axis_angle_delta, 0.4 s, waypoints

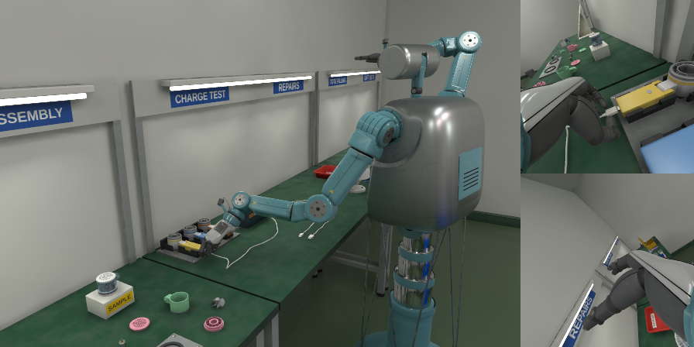R 465 -280 682, 99 15 4, 15 -99 0, 96, tips 15 -12 123, 21 106 124, 4 106 125. L 451 629 21, 38 14 -91, 34 -94 0, 11, tips 18 -29 106, 18 -65 108, 6 -44 74. Base. Camera -622 1307 656, 73 -63 -26, -66 -75 -2

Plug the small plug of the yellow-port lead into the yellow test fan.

right position: 0.0 0.0 0.0; rotation: -0.56 -0.79 0.27 0.2
left position: 0.0 0.0 0.0; rotation: 0.53 0.50 0.69 0.1; gripper: 0.3; thumb: 0.0 -0.5 0.0; index: 0.0 0.5 0.0; middle: 0.0 0.0 0.0
base: 0.0 0.1 0.0
